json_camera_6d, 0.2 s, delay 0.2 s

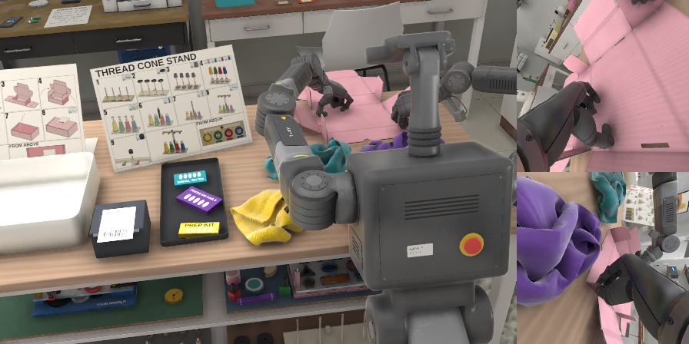R 426 -141 1640, 0 43 90, -99 10 -5, 0, tips 16 39 124, 21 51 125, 4 51 125, -13 51 122, -28 50 109. L 238 -183 1790, -1 73 69, -91 28 -31, 30, tips 16 -16 107, 16 -78 107, 6 -44 74, -10 -40 66, -22 -39 60. Base. Camera 856, -5 -83 -56
{"right": {"position": [0.426, -0.141, 1.640], "rotation": [0.110, 0.899, -0.424, -0.994, 0.097, -0.051], "gripper": 0.000, "thumb": [0.016, 0.039, 0.124], "index": [0.021, 0.051, 0.125], "middle": [0.004, 0.051, 0.125], "ring": [-0.013, 0.051, 0.122], "little": [-0.028, 0.050, 0.109]}, "left": {"position": [0.238, -0.183, 1.790], "rotation": [0.413, 0.629, -0.659, -0.911, 0.278, -0.306], "gripper": 0.030, "thumb": [0.016, -0.016, 0.107], "index": [0.016, -0.078, 0.107], "middle": [0.006, -0.044, 0.074], "ring": [-0.010, -0.040, 0.066], "little": [-0.022, -0.039, 0.060]}, "base": [0.000, 0.000, 0.000]}

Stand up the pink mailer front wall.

{"right": {"position": [0.424, -0.158, 1.644], "rotation": [0.106, 0.808, -0.580, -0.994, 0.098, -0.044], "gripper": 0.000, "thumb": [0.018, 0.064, 0.112], "index": [0.020, 0.038, 0.120], "middle": [0.004, 0.045, 0.122], "ring": [-0.012, 0.046, 0.120], "little": [-0.027, 0.050, 0.109]}, "left": {"position": [0.238, -0.176, 1.793], "rotation": [0.409, 0.627, -0.663, -0.912, 0.266, -0.311], "gripper": 0.032, "thumb": [0.016, -0.015, 0.107], "index": [0.016, -0.081, 0.110], "middle": [0.006, -0.044, 0.075], "ring": [-0.010, -0.041, 0.066], "little": [-0.022, -0.039, 0.060]}, "base": [0.000, 0.000, 0.000]}
